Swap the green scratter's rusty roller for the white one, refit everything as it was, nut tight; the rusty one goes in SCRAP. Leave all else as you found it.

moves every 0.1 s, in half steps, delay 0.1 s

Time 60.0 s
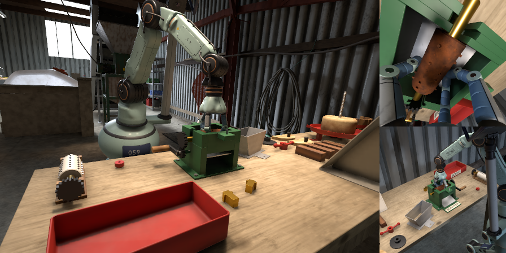C513 R521547422502600496549496413037t500447646i505511641m495512640e463435467

R500464500
R500452500i473476471m525476472
R500450500
R500450498
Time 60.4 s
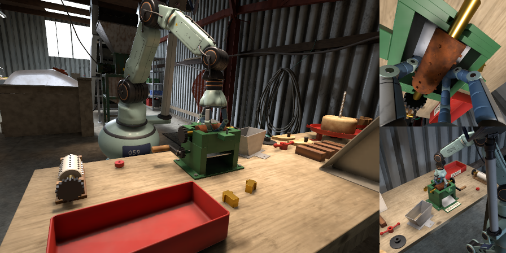C513 R521540422502600496548495413037t500447646i505512641m495512640e460433469

R497446495
R490446480500500500500
R481448455
R469458425498498498500
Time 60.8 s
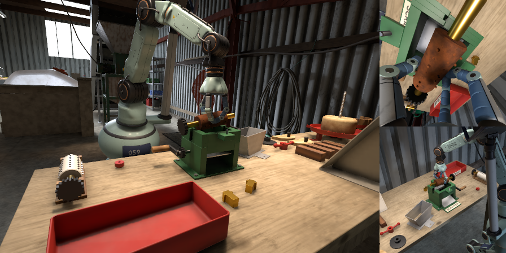C513 R520530419503600496548495413036t500446646i505511641m496512640e457431471

R457470398496498499500
R453482389496498499500
R453490387496498499500
R453500385496498499500
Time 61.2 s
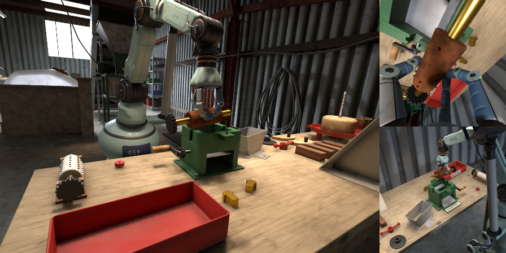C513 R511525397504600493550492414037t500447646i505512641m496512640e456433465

R453506385494498499500
R453510385493500497500
R451514387
R451520387496498499500
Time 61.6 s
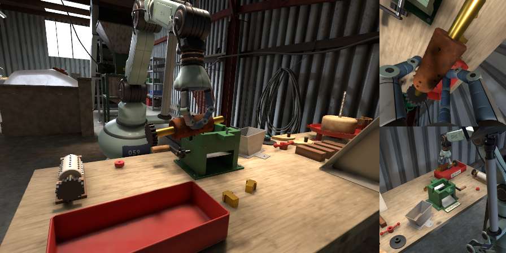C513 R501527372507599490550488414037t500447646i505512641m496512640e456440453

R453524387494498499500
R453532389493500497500
R456538392493500497500
R461544406
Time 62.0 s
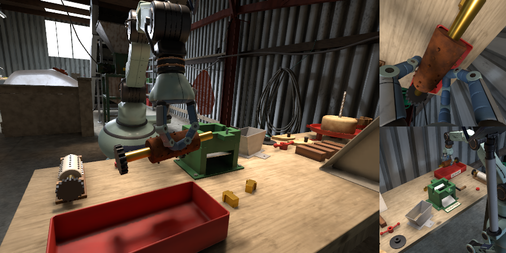C513 R491534347508599487551485415036t500447646i505512641m496512640e455454437

R466550419496498499500
R476554442
R487550468
R495536487
